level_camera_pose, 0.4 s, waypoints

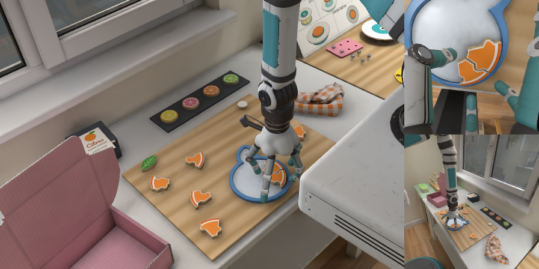R 109 870 820, 0 100 0, 100 0 -8, 78, tips 0 -47 147, 110 -36 132, 28 38 147, -28 38 147, -108 -35 134. Base. Camera 926, -6 66 75, 100 10 0
R527717455500600500600500492078t500500500i500500500m500500500r500500500l500500500 B500500500

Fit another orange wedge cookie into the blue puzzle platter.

R517715446500600500593500536080i503499498m501501500r500501500l495499496 B500499500
